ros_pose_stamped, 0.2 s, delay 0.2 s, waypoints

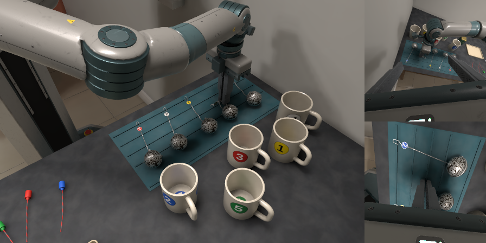R 647 34 814, 0 0 -100, 78 -63 0, 5. L 504 200 1119, 50 -58 -65, -41 -82 41, 128. Camera 705 -600 1396, -20 65 -74, 97 26 -4
right_pose: {position: {x: 0.6467, y: 0.0341, z: 0.8141}, orientation: {x: 0.902, y: 0.432, z: 0.000, w: 0.002}}
right_gripper: {position: 0.0055}
left_pose: {position: {x: 0.5036, y: 0.2004, z: 1.1187}, orientation: {x: 0.898, y: -0.131, z: 0.317, w: 0.274}}
left_gripper: {position: 0.1280}

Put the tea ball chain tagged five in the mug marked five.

right_pose: {position: {x: 0.6462, y: 0.0359, z: 0.8161}, orientation: {x: 0.900, y: 0.435, z: -0.001, w: -0.002}}
right_gripper: {position: 0.0069}
left_pose: {position: {x: 0.5034, y: 0.2005, z: 1.1186}, orientation: {x: 0.897, y: -0.135, z: 0.321, w: 0.272}}
